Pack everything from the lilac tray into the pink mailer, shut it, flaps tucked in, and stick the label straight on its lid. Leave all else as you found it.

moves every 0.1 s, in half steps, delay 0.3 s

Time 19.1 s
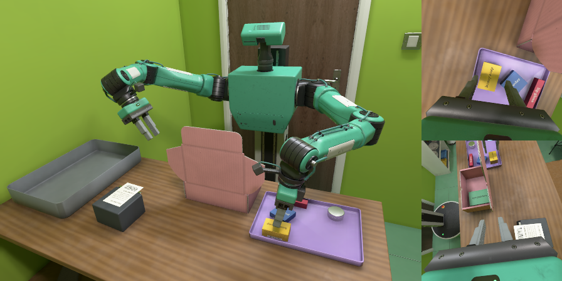C525 R445595467549584477458500409030e421560574 L538639410481598508534499594062e621596465

hold
hold
hold
hold
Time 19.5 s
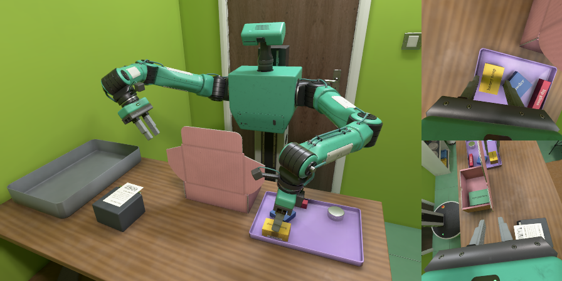C525 R445595467549584477458500409030e421560574 L537641409481598508534499594057e619598465

hold
hold
L500498504
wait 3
L501502502498508501500
L501506502498514501500
L501516502
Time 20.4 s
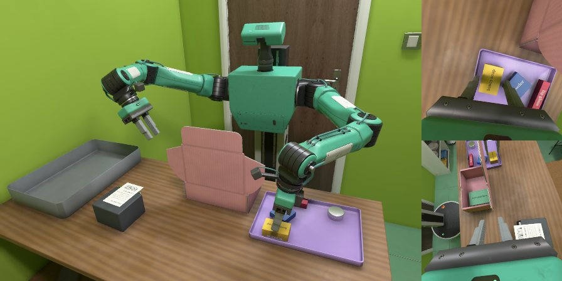C525 R445595467549584477458500409030e421560574 L537641410481598508534499594057e619598465

L502524504500504500500
L502530504
L501528502
L501516502
